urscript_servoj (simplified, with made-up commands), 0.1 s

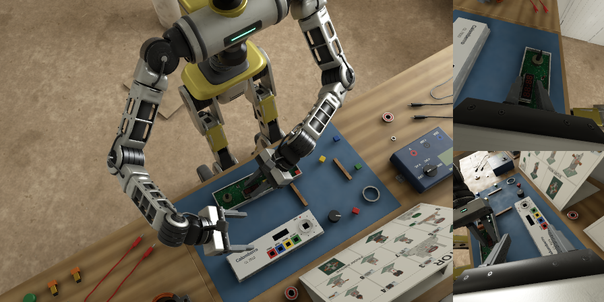R joints 36 47 -18 86 -85 82 -56, 515 -256 981, 26 72 -64, 94 -34 0, 76. L joints 43 7 -61 88 -112 62 -35, 394 -161 892, -5 -75 -66, -100 7 0, 27. Torso joints 435. Base. Camera 767 -362 1958, -43 17 -89, 51 86 -9
right: servoj([0.6258, 0.8221, -0.3150, 1.4955, -1.4896, 1.4309, -0.9771])
right: rq_move(79)
left: servoj([0.7584, 0.1200, -1.0652, 1.5327, -1.9597, 1.0818, -0.6123])
left: rq_move(191)
set_torso([0.435])
set_base([0.000, 0.000, 0.0000])

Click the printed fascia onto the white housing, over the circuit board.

right: rq_move(51)
left: servoj([0.7611, 0.1204, -1.0663, 1.5309, -1.9616, 1.0837, -0.6117])
left: rq_move(177)
